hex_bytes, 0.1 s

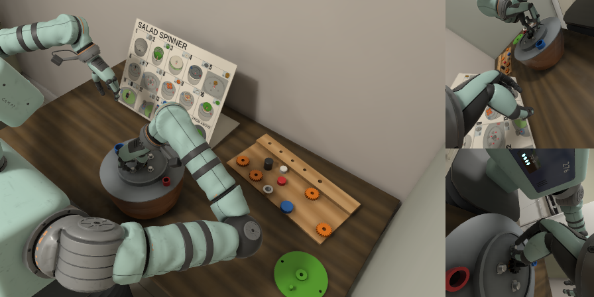R -206 728 597, -11 97 20, -98 -7 -20, 5, tips 11 28 103, 13 52 105, 6 38 54. L -315 706 855, 0 100 0, -88 0 48, 24, tips 13 -14 104, 13 -64 105, 6 -36 62. Base. Camera 878, 2 74 68, 100 -3 0

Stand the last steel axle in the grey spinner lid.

7F577978382A7F188AD8D8067C38068038378078007F481F800800800800800800B33800800800800800800800800800800800800
